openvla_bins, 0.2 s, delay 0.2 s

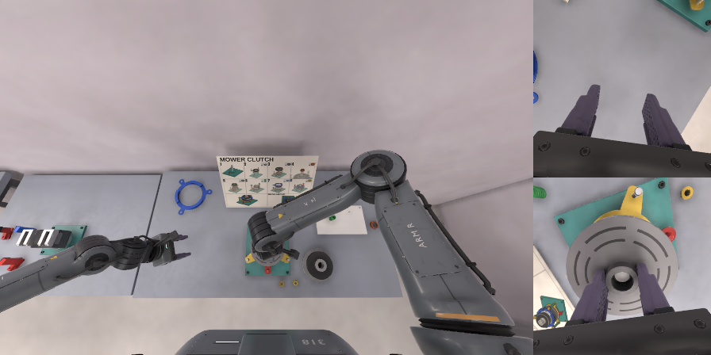R 5 270 692, 0 39 92, -12 91 -39, 39. L -320 269 692, 33 26 91, 34 87 -37, 55. Base. Head 0 67. Camera 900, 0 -39 -92

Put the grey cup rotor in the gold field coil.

128 134 142 128 128 128 77 128 128 128 128 128 128 150 128 128 128 128 128
